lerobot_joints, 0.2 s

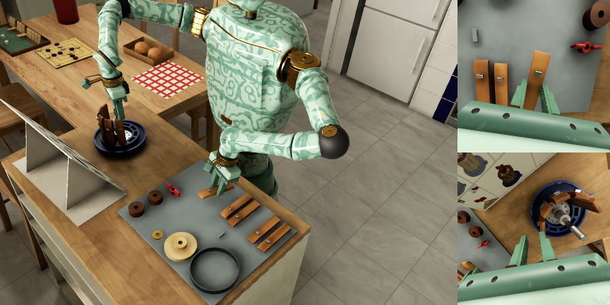R joints 114 38 -113 98 132 -89 96, 488 -187 187, -1 6 -100, -27 -96 -6, 24. L joints 88 57 -105 126 -137 78 43, 398 214 62, 19 -11 -98, -16 -98 8, 27. Torso joints 378. Base. Camera 1035 870 1033, -54 -52 -66, -71 70 4
{"right_j1.pos": 114.1, "right_j2.pos": 38.4, "right_j3.pos": -113.2, "right_j4.pos": 97.7, "right_j5.pos": 132.2, "right_j6.pos": -89.0, "right_j7.pos": 96.2, "right_grip.pos": 22, "left_j1.pos": 88.2, "left_j2.pos": 57.5, "left_j3.pos": -105.4, "left_j4.pos": 125.8, "left_j5.pos": -136.7, "left_j6.pos": 77.6, "left_j7.pos": 43.1, "left_grip.pos": 24, "t1.pos": 377.7, "forward.pos": 0.0, "left.pos": 0.0, "turn_left.pos": 0.0}

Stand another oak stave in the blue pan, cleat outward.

{"right_j1.pos": 112.3, "right_j2.pos": 34.3, "right_j3.pos": -109.7, "right_j4.pos": 95.0, "right_j5.pos": 134.7, "right_j6.pos": -89.1, "right_j7.pos": 90.6, "right_grip.pos": 24, "left_j1.pos": 86.8, "left_j2.pos": 59.8, "left_j3.pos": -103.9, "left_j4.pos": 128.2, "left_j5.pos": -140.0, "left_j6.pos": 70.6, "left_j7.pos": 42.1, "left_grip.pos": 0, "t1.pos": 377.6, "forward.pos": 0.0, "left.pos": -0.2, "turn_left.pos": 0.0}
